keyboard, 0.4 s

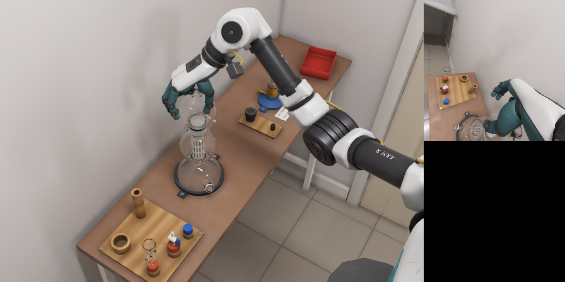R -47 764 793, 2 100 -3, -99 2 -12, 53, tips 14 13 124, 24 81 126, 7 81 126, -10 40 65, -22 39 59. Base. Camera 1872, 0 74 68, 100 0 0

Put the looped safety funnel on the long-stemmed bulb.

> a32 f44 s79 k3
